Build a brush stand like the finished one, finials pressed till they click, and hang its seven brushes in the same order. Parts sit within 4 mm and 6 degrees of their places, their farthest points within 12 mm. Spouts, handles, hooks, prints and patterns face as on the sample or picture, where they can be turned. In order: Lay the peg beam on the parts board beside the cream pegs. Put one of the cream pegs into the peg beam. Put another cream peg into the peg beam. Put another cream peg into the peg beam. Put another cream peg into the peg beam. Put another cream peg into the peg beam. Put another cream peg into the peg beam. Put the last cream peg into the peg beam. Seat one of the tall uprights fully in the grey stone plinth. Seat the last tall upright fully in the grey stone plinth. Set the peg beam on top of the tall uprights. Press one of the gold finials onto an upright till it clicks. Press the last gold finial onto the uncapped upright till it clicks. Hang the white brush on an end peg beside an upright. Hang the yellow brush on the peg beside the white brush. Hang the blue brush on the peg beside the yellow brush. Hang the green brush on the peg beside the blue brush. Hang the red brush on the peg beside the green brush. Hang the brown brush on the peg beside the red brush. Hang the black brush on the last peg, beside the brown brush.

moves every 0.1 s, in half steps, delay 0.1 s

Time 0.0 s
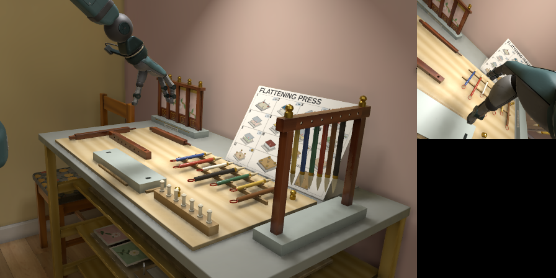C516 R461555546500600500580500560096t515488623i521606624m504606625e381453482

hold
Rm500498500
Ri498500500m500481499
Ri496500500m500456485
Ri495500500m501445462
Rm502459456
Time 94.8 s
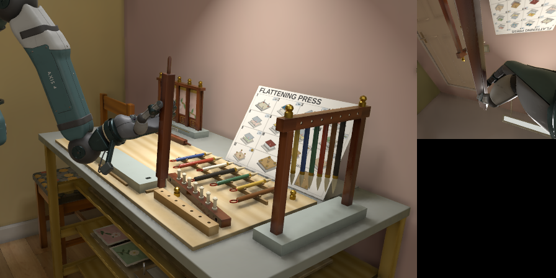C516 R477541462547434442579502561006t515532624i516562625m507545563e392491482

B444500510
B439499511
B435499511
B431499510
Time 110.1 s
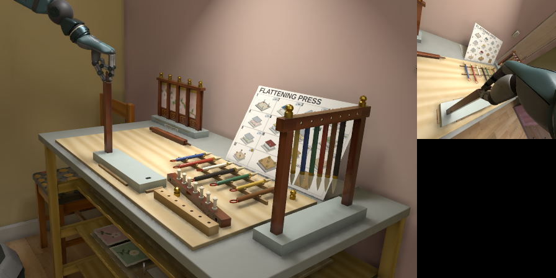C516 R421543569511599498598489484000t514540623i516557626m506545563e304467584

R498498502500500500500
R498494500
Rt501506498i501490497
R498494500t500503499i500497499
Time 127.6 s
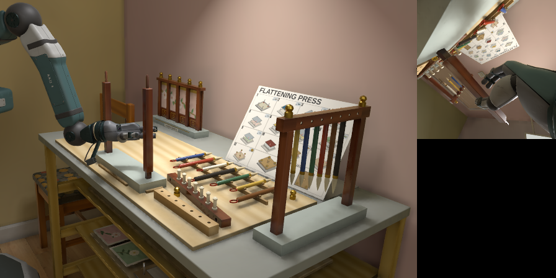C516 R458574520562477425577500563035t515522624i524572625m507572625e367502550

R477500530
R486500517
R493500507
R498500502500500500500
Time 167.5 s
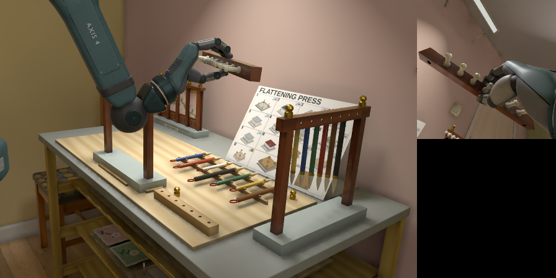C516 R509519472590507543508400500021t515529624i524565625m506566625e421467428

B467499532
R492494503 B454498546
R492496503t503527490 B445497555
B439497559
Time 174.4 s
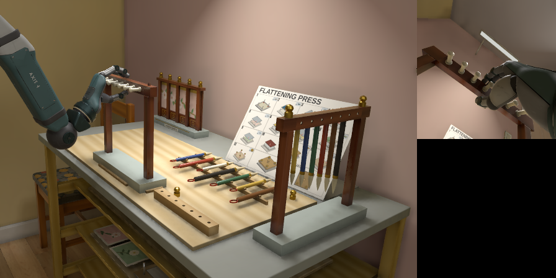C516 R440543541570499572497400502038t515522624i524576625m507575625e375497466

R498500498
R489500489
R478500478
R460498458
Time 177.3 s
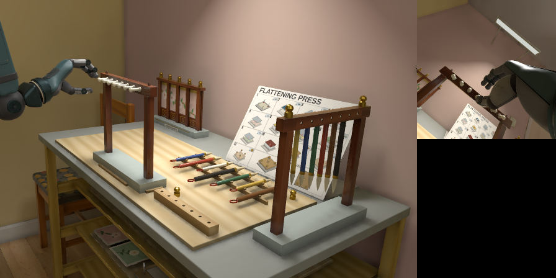C516 R420540527563535569520406529027t515525624i524568625m507568625e366464460

R500454500e500456500
R500456500e500456500
R500458500e500458500
R500460500e502460500
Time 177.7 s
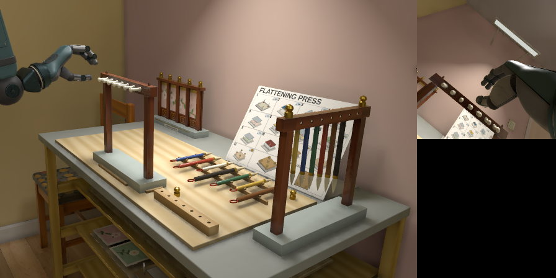C516 R420530527563535569520406529027t515525624i524568625m507568625e366455460

R500460500e502460500
R500458500e500458500
R500462500e502460502
R500470500e505468507
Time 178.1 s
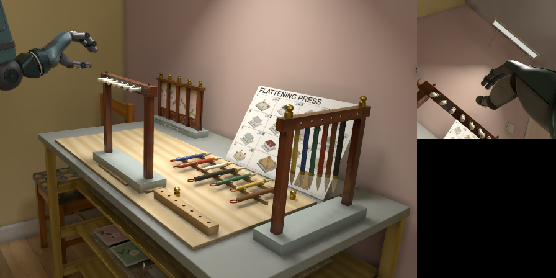C516 R420522527563535569520406529027t515525624i524568625m507568625e366447460

hold
hold
hold
hold
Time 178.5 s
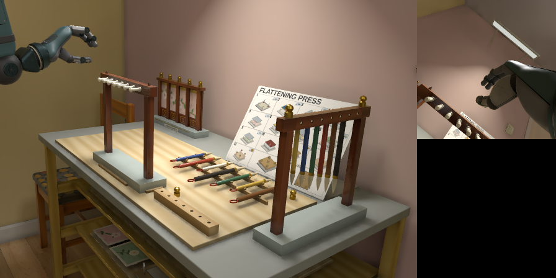C516 R420519528563535569520406529027t515525624i524568625m507568625e367443461

hold
hold
B503500499
B511500495
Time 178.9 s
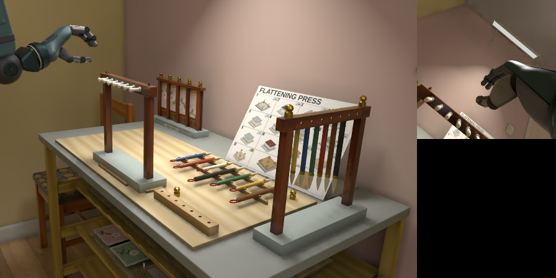C516 R420519527563535569520406529027t515525624i524568625m507568625e367443461

B521500490
B532500485
B541499481
B549499477
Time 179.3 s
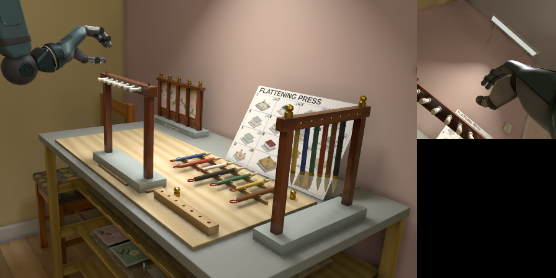C516 R433519526565535567520406529027t515525624i524568625m507568625e376443461

R502500498 B556499475
B563499473
B568498469
R504500498 B570498468
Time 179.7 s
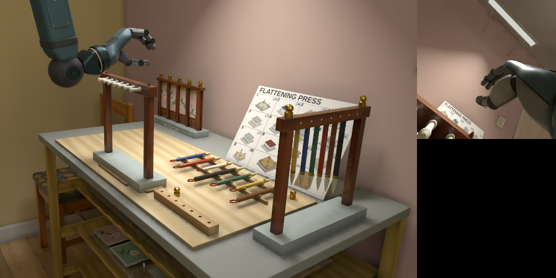C516 R465519520570535562522406527027t515525624i524568625m507568625e402442460

B571498468
B571498469
B570498468
B566498470
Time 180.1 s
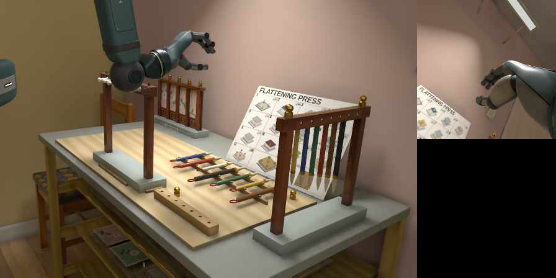C516 R505519510576535555525406525027t515525624i523568625m507568625e436442456

B562498472
B556499476
B549499480
B540499482
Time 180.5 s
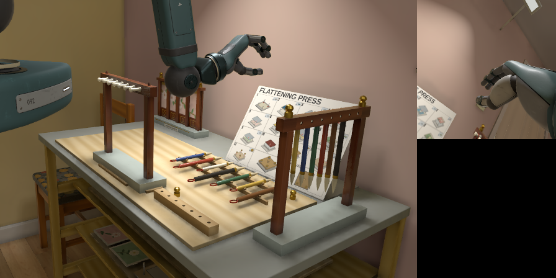C516 R537519499580535549527406523027t515525624i523568625m507568625e465442450

R498498502 B530499485
B520499491
B510500496
R496498500
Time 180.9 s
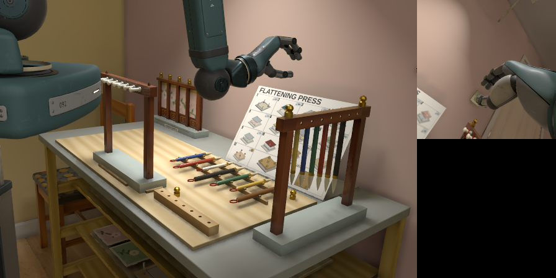C516 R552519492582535546528406522027t515525624i523568625m507568625e480442446

hold
hold
hold
hold
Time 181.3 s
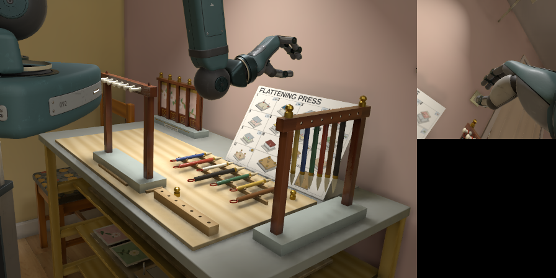C516 R551519492582535546528406522027t515525624i523568625m507568625e481442445

hold
R502512502497500506500t500497500i500503500m500503500
R506526505493500511500t500494500i500506500m500506500
R511548509488500521500
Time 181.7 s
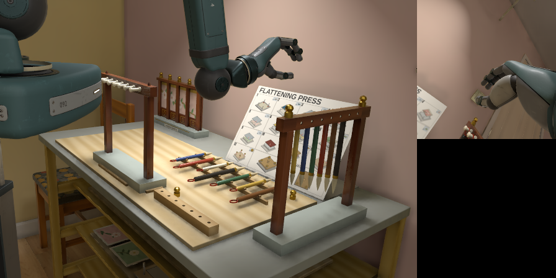C516 R552521492581537546530407523030t515524624i524569625m507569625e481442445

R515568514483500530500t500501500i501500500m500499500
R518586516480498538500t501509499i500495500m500494499
R520596518477500544500t500505500i500496500m500495500
R522600520475500546500t500505499m500498499
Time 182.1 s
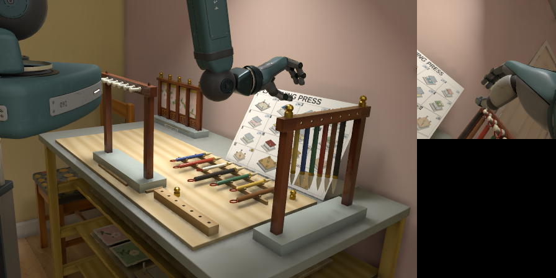C516 R555537495570559540549420534029t515526624i524570625m507569625e482444446

R522600520473500546500t501513497i499494498m499494498
R522600518473500544500t500502500i500498500m500498500
R522600518475500544500t500506499i500496499m500496499
R524602521475500546500t499492502i501502501m500503501
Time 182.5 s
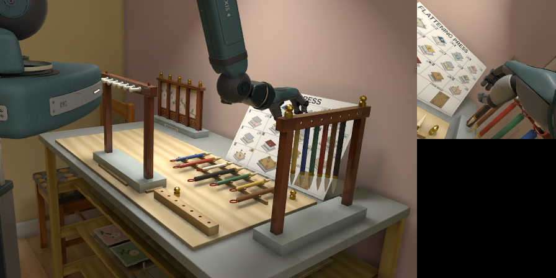C516 R559559499546584527571447547018t516533623i523566625m506565624e484449448

R524602521475500544500i500502501m500503501
R522604518475500544500
R522602518476500542500
R519592514480500534500
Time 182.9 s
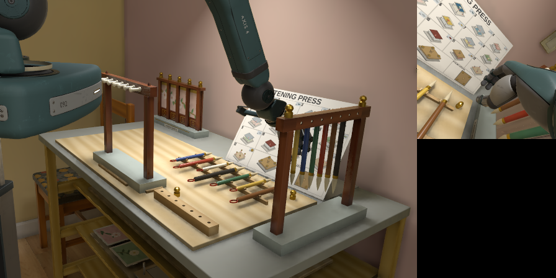C516 R563581503517598510582480553026t515527624i524568626m506568625e489461452

R515582510485500527500
R510564505490500517500
R506546503495500508500
R502528500
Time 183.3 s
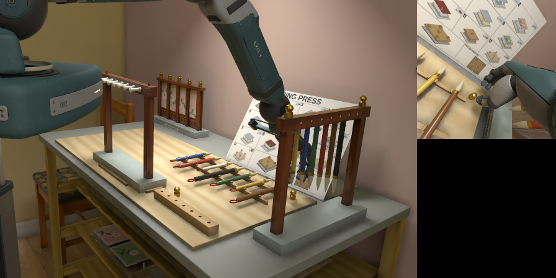C516 R565597505500600500584500554027t515526624i524568626m506568625e493477455

R500518500
hold
R500504500
hold
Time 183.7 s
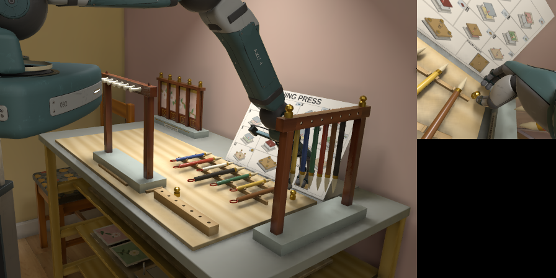C516 R565601505500600500584500554027t515526624i524568626m506568625e494481455

hold
hold
R496508498500500502500
R494518497
R496528500
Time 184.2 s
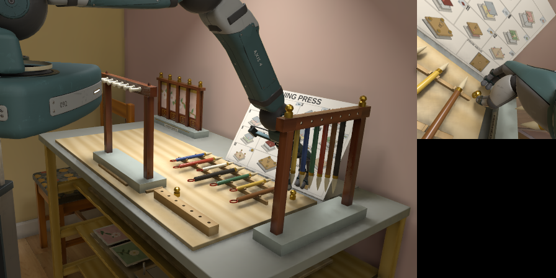C516 R564602504500600500584500554027t515526624i524568626m506568625e494482455

R500530500t500505500i500494500m500495500
R500524500
R500512500t500505500i500494500m500495500
R500506500t500504500i500494500m500495500
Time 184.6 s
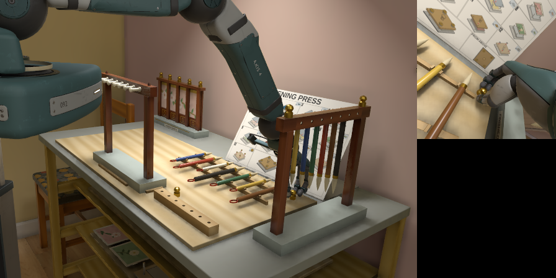C516 R564607505500600500584501554018t515530624i524563626m506563625e495486456

Rt500504500i500494500m500495500
Rt500504500i500494500m500495500
Rt500499500i500499499m500495500
Rt500503499i499496499m500499499
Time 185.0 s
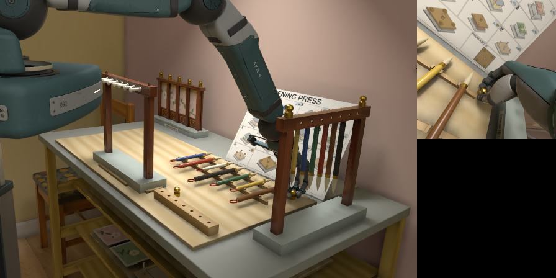C516 R564608505500600500584500554011t515533625i524558626m506559626e495487456

Rt501511497i499494498m500497498
Rt502515496i499493498m500496498
Rm500496498
R500498500t502515495i498492497m499494497
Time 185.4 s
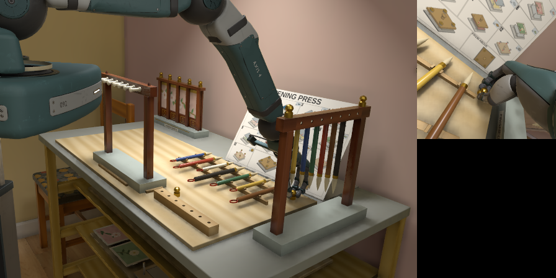C516 R564607505500600500584500554008t515534624i524556626m507558625e495487456

R500484500t502515495m499493497
R498466500t501513495m499494497
R482438500500498500500t501511496i499493497
R463416504500496500500
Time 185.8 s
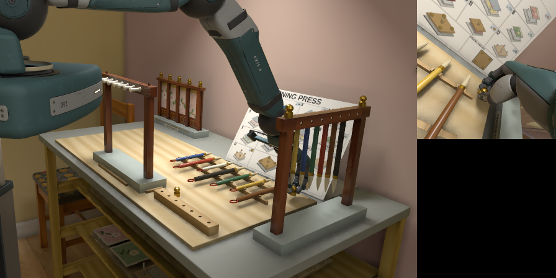C516 R564603505500600500584500554007t515535624i524556626m506558625e494484456

R437408508500492500500t502512496
R415410509500490500500t502515495i498493498m500493497
R400414512500488502500t502516495i498492498
R396416512500488502500t502517494i498492497m500492496
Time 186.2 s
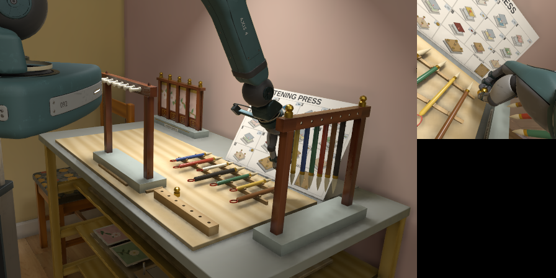C516 R550584506501600500581499558006t515535624i524555625m506558625e488463456

R394418513500486502500
R392420513498484502500i497491496
R392420513498484502500
R392420513500484502500
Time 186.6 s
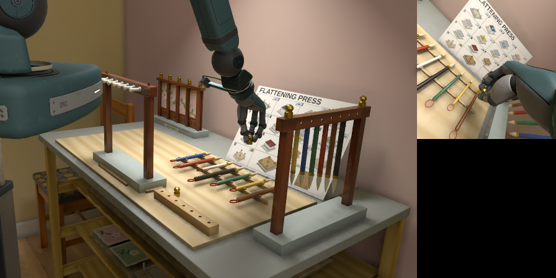C516 R529568508500600500575500566006t515536624i524555625m506558625e475444455

R392420515500482500500
R392422515500482500500
R392422515500482502500
R390422515500480502500
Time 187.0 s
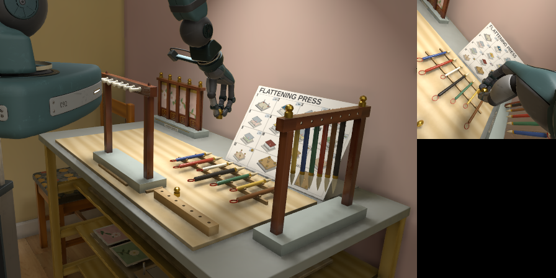C516 R507551510501600500566499575006t515535624i523555625m506558625e459428450

R390422515498478502500
R390422515498478502500
R388424517500478502500
R388432515500476502500
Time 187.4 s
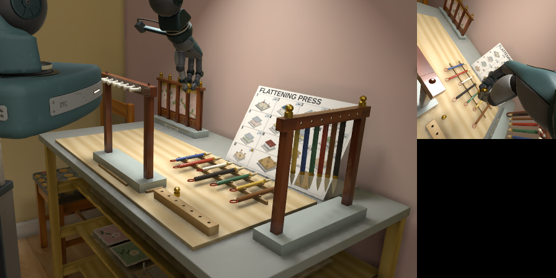C516 R486536512501600500554500584006t515535624i523555625m506558625e443417440

R394446515500476502500
R406466513500478502500
R431494511500484502500
R457516508500490502500
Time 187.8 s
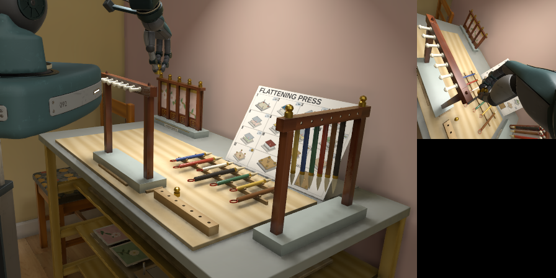C516 R466526514501600500540500591006t515535624i523555625m506558625e432412430

R479522506
R492516503
R496508502
R498504500
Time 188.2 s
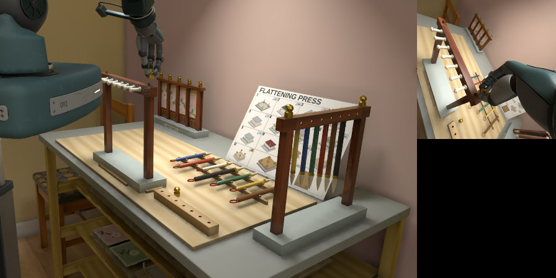C516 R463530515501600500538500593006t515535624i523555625m506558625e432412432

hold
hold
hold
R498502498504498496500
R496506498509496495500
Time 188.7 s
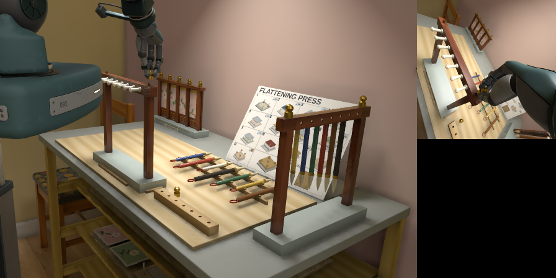C516 R463530515500600500538500593006t515535624i523555625m506558625e432413432

R496508498511496493500
R496510496511496493500
R496512498
R498514498502498498500
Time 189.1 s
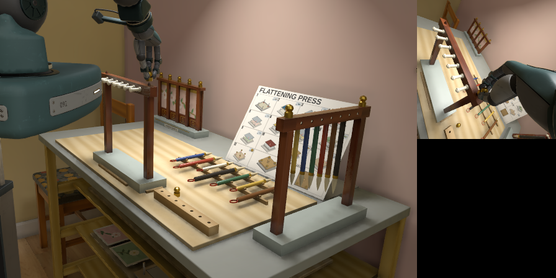C516 R462532515505600507535492593006t515535624i523555625m506558625e432413432

R500514500
R500514500t503516494i499492497m499491495
R498514500
R498516500
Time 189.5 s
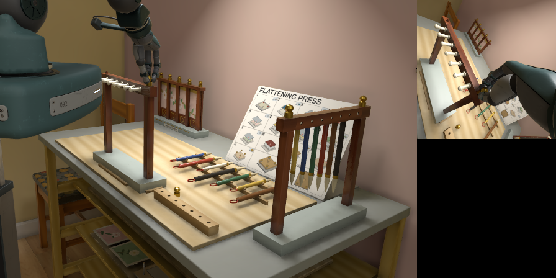C516 R462534515506600508534491593006t515536624i524555625m506558625e433413435

hold
R500516498
Rt502516495i497492497m501492497
hold
hold
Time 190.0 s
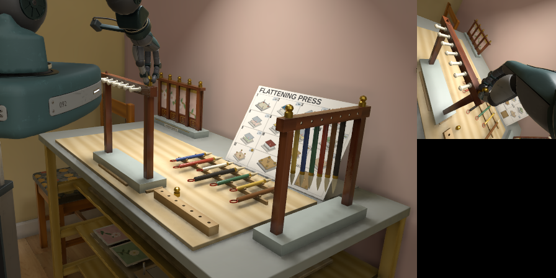C516 R462535515506599509534490593005t514536623i524554625m505558624e433413435

R500508500t501508497i499496498m500495498
R500500500500500500500t501500500i501500500m499500500
R500498500t500497500i500502500m499502500
Rt500496500i500504500m499504500
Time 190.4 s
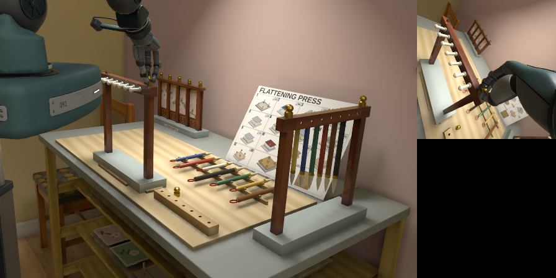C516 R462535515506599508534490593006t514536623i524555625m506559625e433413435

Rt500491500i501511500m500509499
Rt501490501i501513500m501510500
Rt501494501i499509500m501506500
Rm501501500
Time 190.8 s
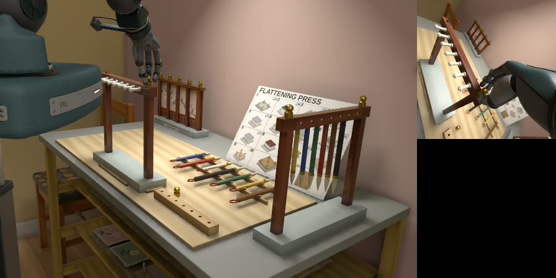C516 R462534515506599509534490593023t514528624i525565625m505567625e433413435

R498496500i499500500m500499500
R500482500
R506468497500502500500
R535468488500510500500
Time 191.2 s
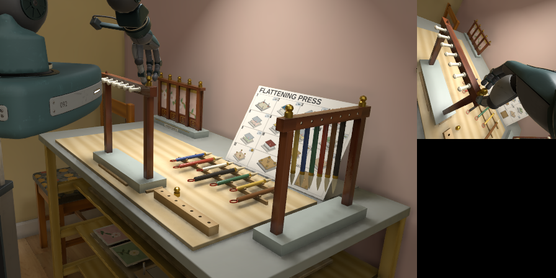C516 R462533515506599508534490593028t515525624i524569625m506569625e432413434

R567488479498520502500t500501500i500501500
R573542475498522504500t501500500i500499500m500499500
R561594474496518504500t501500500
R543626474496512504500t500499500
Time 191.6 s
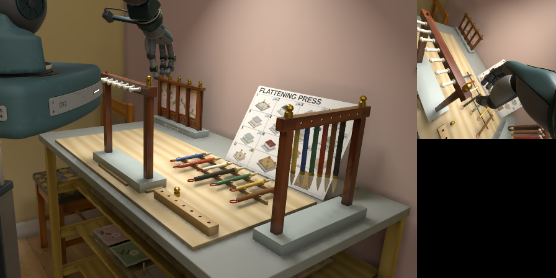C516 R472532512505600507544491589028t515526624i524569625m506568625e435413433

R531634475496510504500
R525634476496508504500
R522634478496508502500
R522634480498508502500t500501500
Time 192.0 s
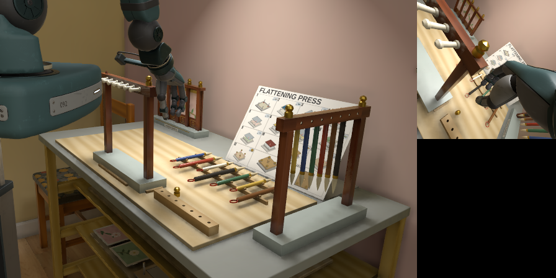C516 R479559507503600503552496585028t515525624i524568625m506568625e449425452

R520630480498508504500
R518620482498508504500
R516604486498506502500
R511582491
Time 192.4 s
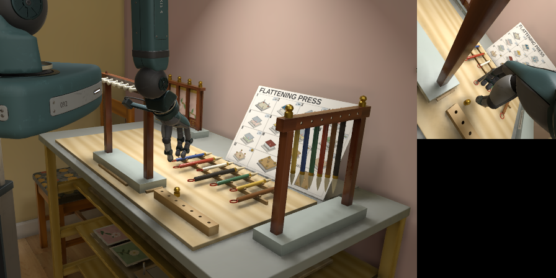C516 R483586503501600501557499582027t515526624i524568625m506568625e463446468

R505558494500502500500
R502536496
R500520498
hold
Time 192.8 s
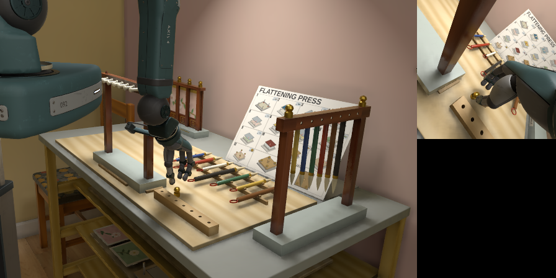C516 R484599502500600500558500581027t515526624i524568625m506568625e468459473

R500502500
hold
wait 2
R500510500
R500520498
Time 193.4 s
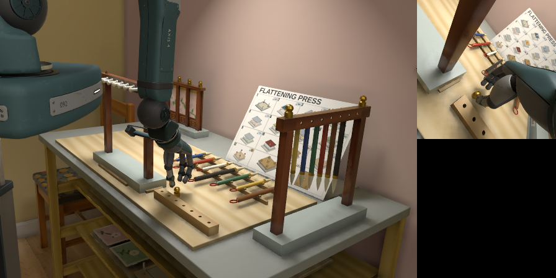C516 R484601502500600500558500581027t515526624i524568625m506568625e468460474

R500530498
R500532500t500505500i500496500m500496500
R498524500
R500512500t500505500i500496500m500496500
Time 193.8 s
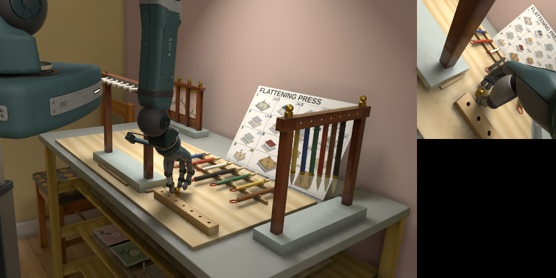C516 R484606502500600500558500581025t515527624i524567625m506567625e470465475

Rt500505500i500496500m500496500
R500502500t500504500i500496500m500496500
Rt500505500i500496500m500496500
Rt500505500i500496500m500496500
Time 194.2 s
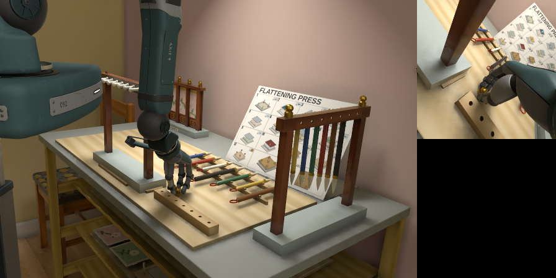C516 R484608502500600500558500581013t516533625i524561625m506561625e470467476

Rt499500500i500501500m500496500
Rt500505498i499498499m500499499
Rt501512496i499495498m500497498
Rt502517494i499493498m500495497
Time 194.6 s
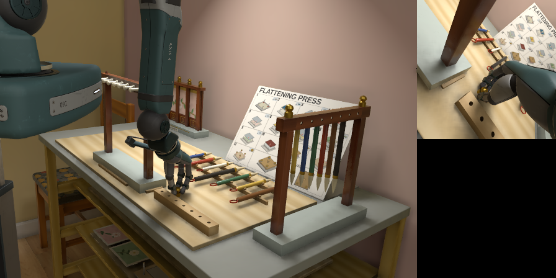C516 R484608502500600500558500581010t515534625i524560625m506559625e470467476

R500496498i499493498m500494497
R500484500t501515495i498492498m500493497
R500464502t501515494i498492497
R501432508498498500500
